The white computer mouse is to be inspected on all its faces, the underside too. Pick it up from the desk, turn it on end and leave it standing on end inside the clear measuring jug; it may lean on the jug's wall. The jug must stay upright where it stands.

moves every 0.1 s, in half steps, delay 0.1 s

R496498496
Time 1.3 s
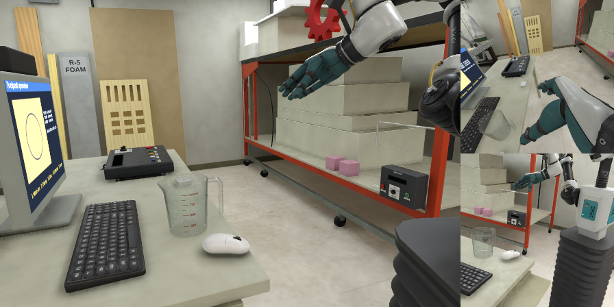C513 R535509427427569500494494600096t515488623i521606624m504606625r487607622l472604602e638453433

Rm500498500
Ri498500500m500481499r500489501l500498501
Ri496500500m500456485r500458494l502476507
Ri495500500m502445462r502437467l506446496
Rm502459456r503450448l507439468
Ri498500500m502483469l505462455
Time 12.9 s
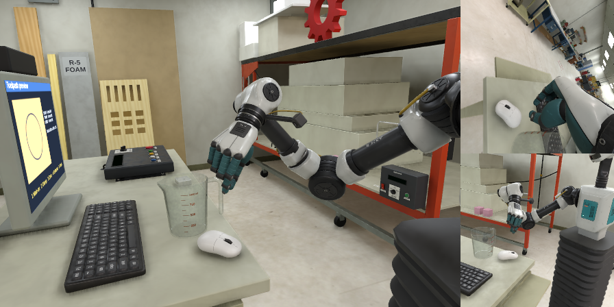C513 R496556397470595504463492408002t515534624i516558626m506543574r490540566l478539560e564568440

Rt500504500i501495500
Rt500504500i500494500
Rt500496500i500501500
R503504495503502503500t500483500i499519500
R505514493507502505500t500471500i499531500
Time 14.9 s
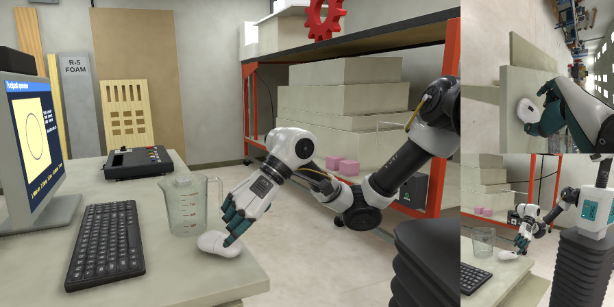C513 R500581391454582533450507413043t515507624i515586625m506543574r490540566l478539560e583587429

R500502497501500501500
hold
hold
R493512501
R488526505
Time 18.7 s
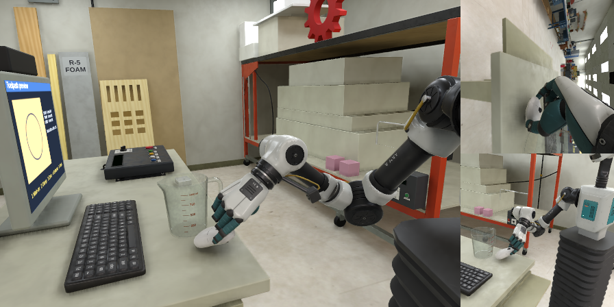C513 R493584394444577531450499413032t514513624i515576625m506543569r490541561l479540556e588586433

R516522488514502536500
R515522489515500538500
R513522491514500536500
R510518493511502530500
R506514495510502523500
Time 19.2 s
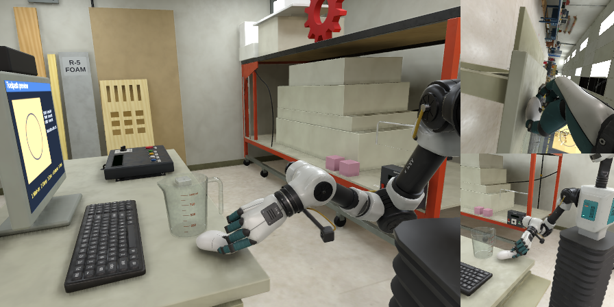C513 R496589393425552539450494413032t514513624i515576625m506543569r490541561l479540556e607590430

R502506496506500513500
R500502497
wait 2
Rt501502500i500498500
R499500499t501500500i500499500
R497504500t500498500i500502500
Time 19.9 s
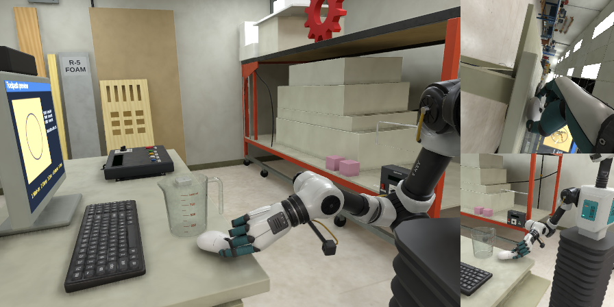C513 R496589393422547541451493413032t513513624i515577625m506543569r490541561l479540556e611591429

R499508501t500496500i500504500
Rt500495500i500505500
Rt500497500i500505500m500500501r500500501l500500501
Rt501500500m500500503r500500502l500500502
Rm500500504l500499502
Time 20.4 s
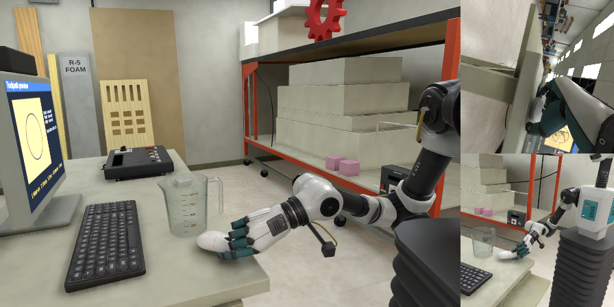C513 R496591393422547541451493413040t513508624i515583625m506543569r490541562l479540556e611591429

Rm500500504r500500502l500499503
Rt501506500i500495500r500499503
R499496499
Ri500495500
R499496499t500504500i500495500
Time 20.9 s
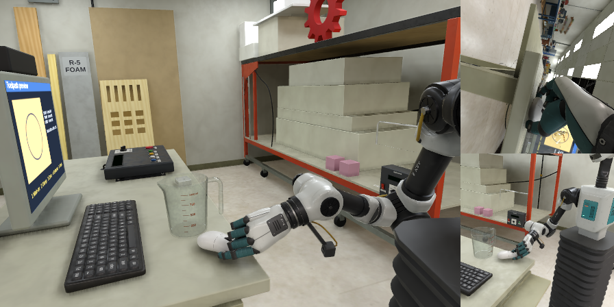C513 R496590393422547541451493413033t515514624i515579625m506543574r490540566l478539559e611591429

Rt500501500i500498500
Rt500505500i500495500m500500499r500501499l501500499
Rt501507499i501493499m500500497r500500497l501500497
hold
Rt501509499i501492499m500500497r500500497l501500497
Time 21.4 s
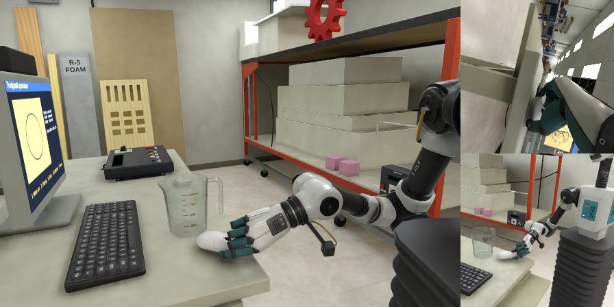C513 R496590393422547541451493413031t515515624i515577625m506543571r491540563l479539557e611591429

Rt500509499m500500497r500500497l500500498
Rm500500497l500500498
Rm500500497r499500497l500500498
R499492499496500493500
R496486498492498485500m500500497r500501498l500501498
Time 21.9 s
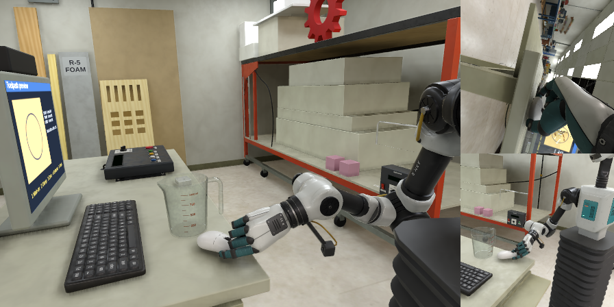C513 R496590393422549540451493413031t515515624i515577625m506543567r490540559l479539554e610591429

R493478501489498475500
R491476502486500470500
R491470502483500467500m500501498r499501498l500501499
R491470502483502467500
R490468501485502465500
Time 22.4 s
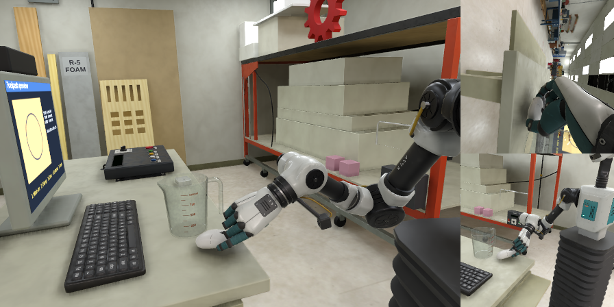C513 R495585394438571532449495414031t515515624i515577625m506544564r490541557l478541552e594586435

R489470502485504465500r500502499
R489468502483504467500
R488468505483506469500
R487466506483506469500
R487466504483506469500
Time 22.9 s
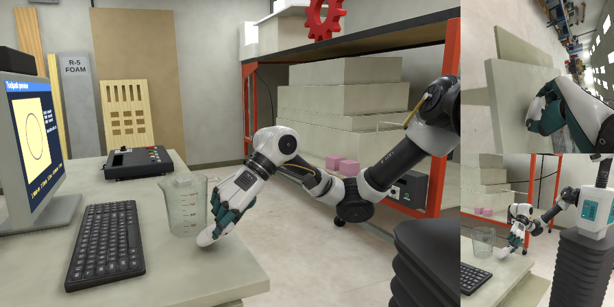C513 R492578396465591521445498417031t515515624i515577625m506544563r490543556l478541552e576581433

R489470502486506475500
R493476501490506480500
R497484500
hold
R501496499500500500500
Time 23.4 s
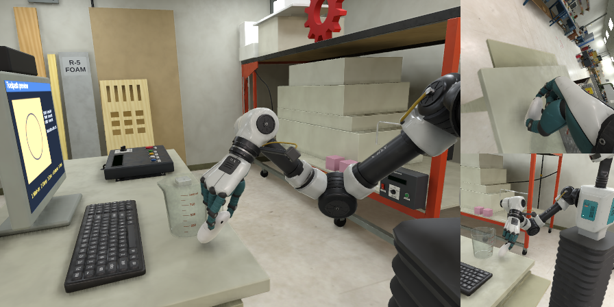C513 R491574396477596516442500419031t515515624i515577625m506544563r490543556l478541552e567577432

hold
hold
R501490499499502499500
R501482501496504496500
R503472503492506491500
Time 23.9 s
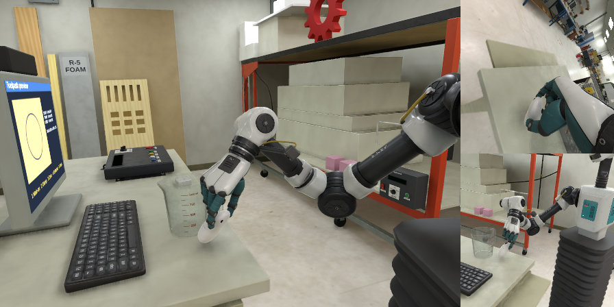C513 R491573396479597515441500419031t515515624i515577625m506544563r490543556l478541552e566576432

R501464504486506488500
R500454503482508486500
R498444504480510483500
R497436503478512482500
R496432504478512482500
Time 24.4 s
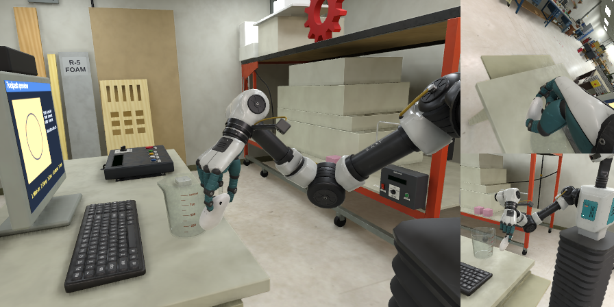C513 R491562397493600500434495425031t515515624i515577625m506544563r490543556l478541552e559569434

R494426505477510483500
R491418511478510485500
R486414518479510489500
R482416525482510492500
R475424536485510495500
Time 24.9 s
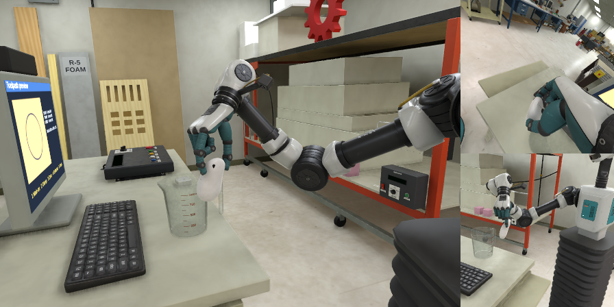C513 R487540402505598479426490433031t515515624i515577625m506544563r490543556l478541552e550556436

R468434545487512498500
R460454555492514500500
R456470561494514500500
R457490560497514500500
R460500552497512500500
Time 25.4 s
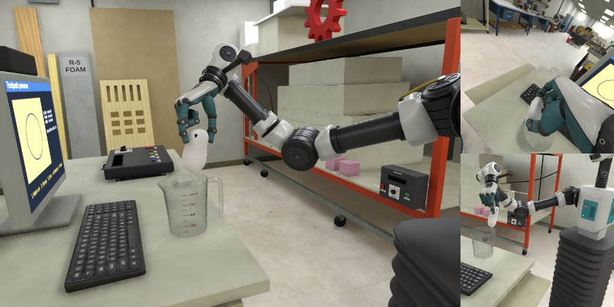C513 R476532416503596472419486443031t515515624i515577625m506544563r490543556l478541552e546545439

R471506540499508501500
R480506526
R492502512501502501500
hold
hold
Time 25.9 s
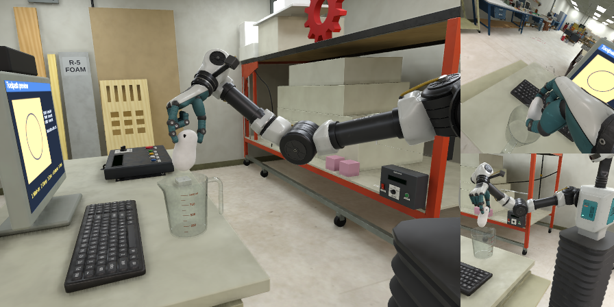C513 R472534422502596472417486445031t515515624i515577625m506544563r490543556l478541552e546542440

hold
hold
hold
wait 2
R502514493502500496500
R501534489502500490500
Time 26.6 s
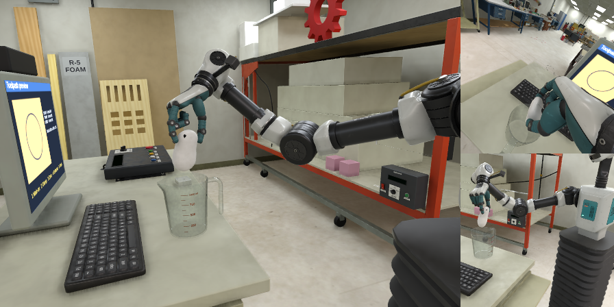C513 R472535421503596472417487445031t515515624i515577625m506544563r490543556l478541552e546543440

R498558483502500485500
R497574481502500485500
R498584483504500486500
R498584486503500489500
R500576492502500493500
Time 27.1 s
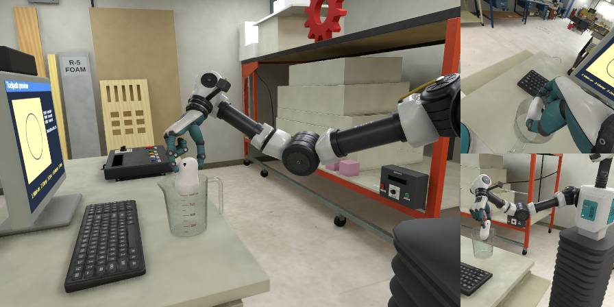C513 R472557418516595475416499445031t515515624i515578625m506544563r490543556l478541552e547551436

R502564496
R503552497
R503544497
R502534496
R502524496t502508499l500501500
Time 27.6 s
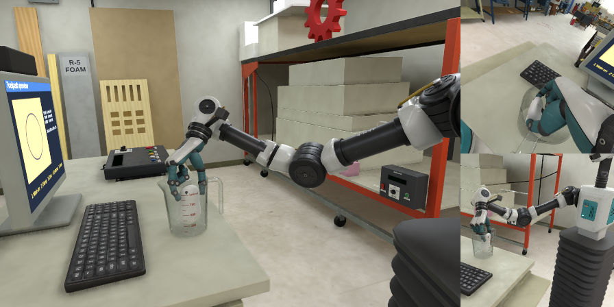C513 R472569418516595474416500445031t515515624i515578625m506544563r490543556l478541552e551558436

R503514497
R503506497
R503504497
hold
hold
R503500497500500497500t500504500i500496500
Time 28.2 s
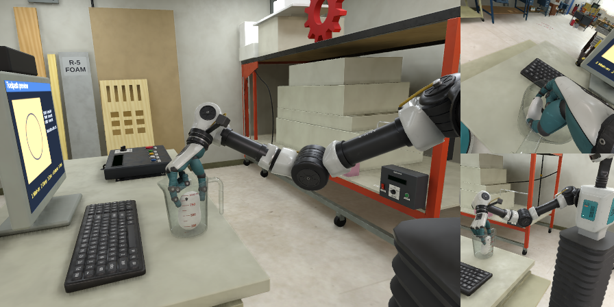C513 R472571418516595475416499445031t516516624i515578625m506544563r490543556l478542552e552559436

Rt499500500i501500500
Rt500498500i500502500
hold
hold
hold
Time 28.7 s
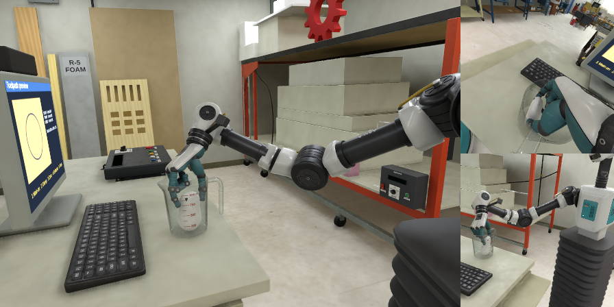C513 R472571418516595475416500445032t515515624i515579626m506544563r490543556l478542552e552559436

R503500497503500500500t501498500
R503502497504500502500t501497500
hold
Ri501502500
Rt501497499
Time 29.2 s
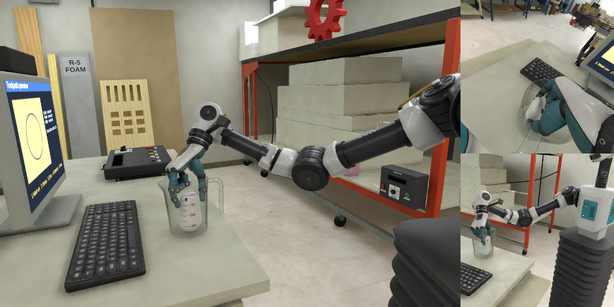C513 R472571418515596477416499445032t515515624i515579626m506544563r490543556l478542552e552559436

Rt501496499i501502499
hold
Ri500503499
Rt501495500
Ri500504500
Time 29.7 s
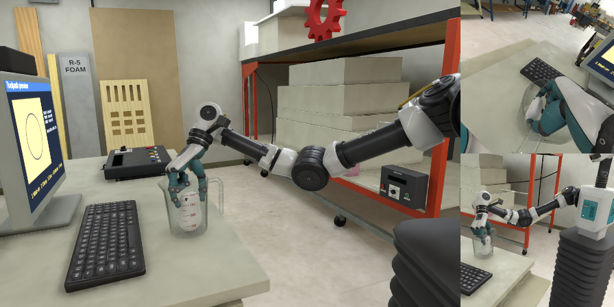C513 R471571418515596477416499445032t515515624i515578625m506544563r490543556l478542552e552559436

Rt501494500i500505500
hold
Ri501505499
Rt501496500i501503499m500499503r500499502l500499502
R503498497t500504500i500497500m500499510r500497509l501497507
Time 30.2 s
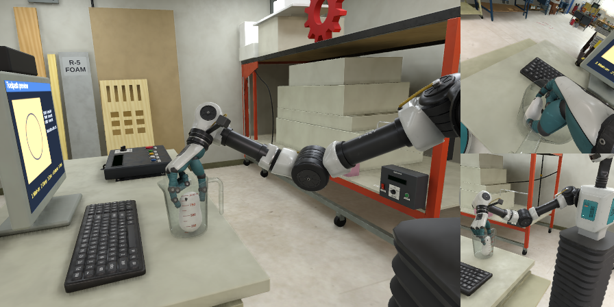C513 R472571418515596477416500445032t515515624i515578625m506544564r490543557l478542552e552559436

R503496495501500499500t500508499i500493499m500500506r500498506l501498505
R503496495505500503500m500501501r500500501l501500501
R506496495514498509500i501492499m500500497r500500497
R507496496514500509500m500500497r500500497l500500498
Rm500500497r500500497l500500498
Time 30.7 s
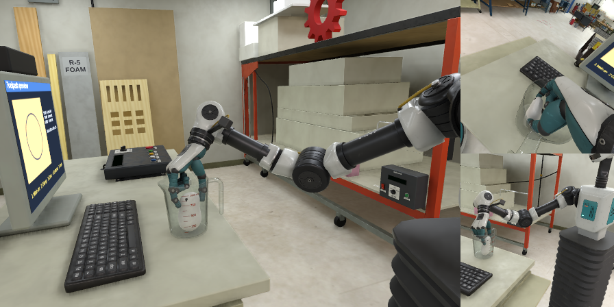C513 R472571417511598484417500445030t514516624i515578625m506544568r490541560l479540555e553561436

R504496499501500501500
R501496499
Rt502508500m500501498r500501499l500501499
hold
R500496500499500501500
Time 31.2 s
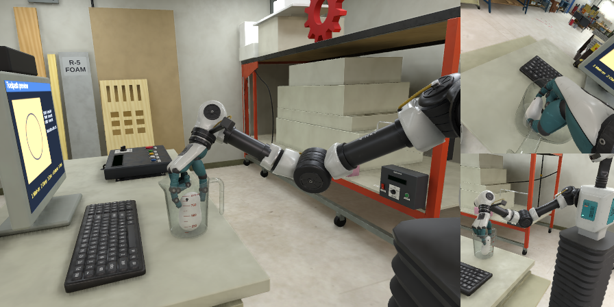C513 R472571418510598484417500445031t515516625i515578625m506545564r490542558l478541553e553561436

R497496503497500500500
R498496504497500500500
R499498501
R500498500499500501500
Rt500508499
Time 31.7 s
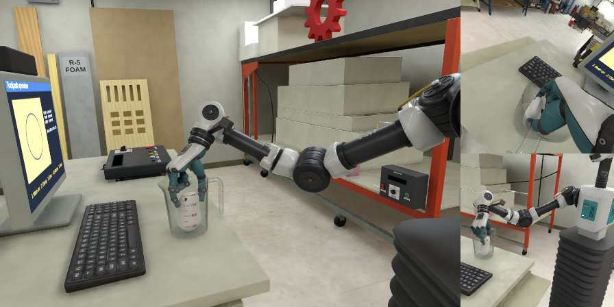C513 R471571418510598482417499445031t516516625i515578625m506545564r490542558l478541553e553560436

hold
hold
Rt500505499i501495500
Rt500502500i500498500
Rt500499500i500501500
Rt500496500i500503500
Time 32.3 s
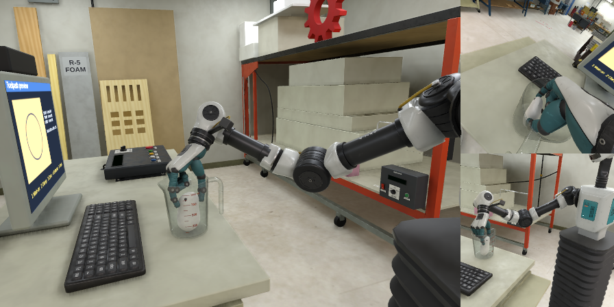C513 R471571418510598482417498445032t516515625i515579625m506545564r490542558l478541553e553560436

Rt500497500
hold
hold
hold
hold
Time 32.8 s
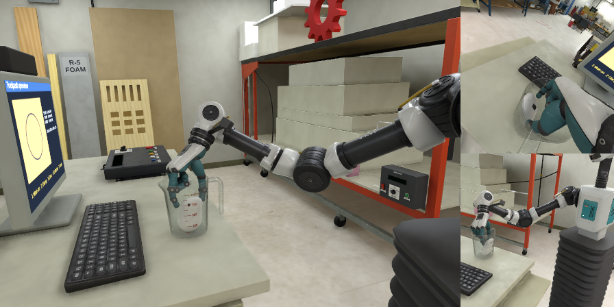C513 R471571418510598482417498445035t515513625i515581625m506545564r490542558l478541553e553560436

Rt500501500i500499500m500499503r500499502l500499502
R503494497t500504500i500497500m500499510r500498508l501498507
Rt500508499i500492499m500499506r500499505l501499504
R501490499t499500500i500499500m500500506r500498503l501498503
R501484499i500502500r500500502l500500503
R501472499t500496500l500500502
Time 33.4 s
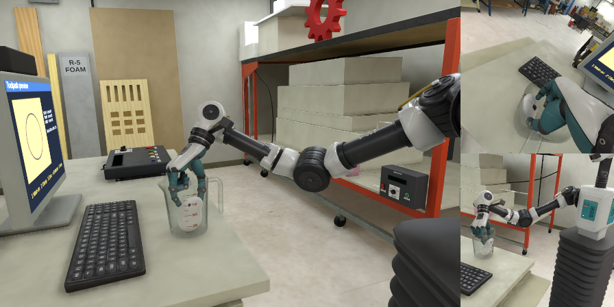C513 R471571419510598482417498445029t515517624i515577625m506544573r490539564l479538558e553560436

R501462499
R500448500
R500440500
R501436499
R501442499
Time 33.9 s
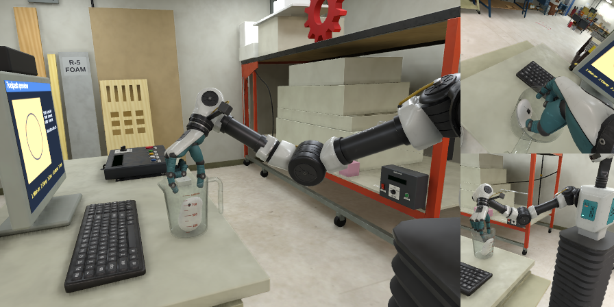C513 R471559419510598482417498445033t515514624i515579625m506544574r490540566l479539560e549554436

R501460499
hold
hold
hold
R512482495502500509500t500489500i500512500
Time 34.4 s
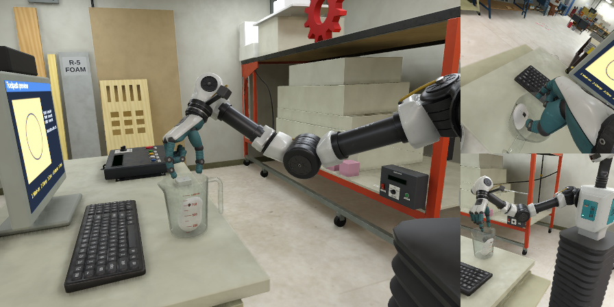C513 R471553419510598482417498445033t515514624i515579625m506544574r490540566l479539560e547551436

R523466493503502516500t500485500i500515500
R533452492506502524500
R537446491506502527500
R534452491504502526500
R527464492503500519500
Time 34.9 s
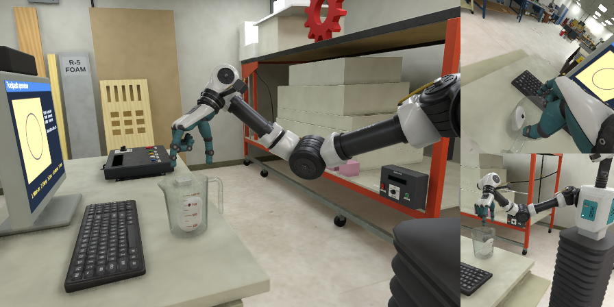C513 R476544418492599486417486446055t515499624i515594625m506544574r490540566l479539560e555553443

R513480494501500510500
hold
R500496497500500500500
hold
hold
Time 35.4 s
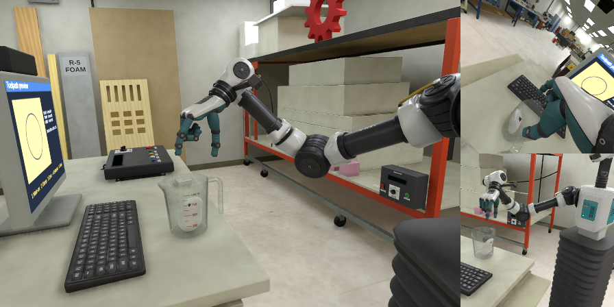C513 R478541417486598487418481446055t515499624i515594625m506544574r490540566l479539560e556553445

hold
hold
hold
hold
hold
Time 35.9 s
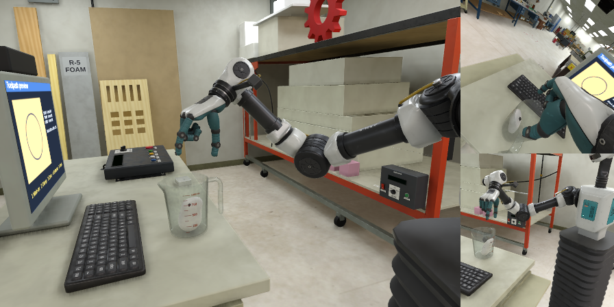C513 R478541418486598487418481446055t515499624i515594625m506544574r490540566l479539560e556553445

hold
hold
hold
hold
hold
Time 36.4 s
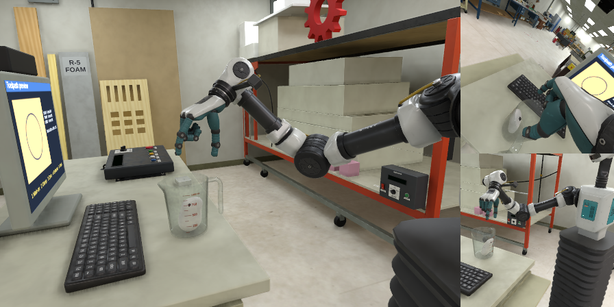C513 R478541418486598487418481446055t515499624i515594625m506544574r490540566l479539560e556553445

done
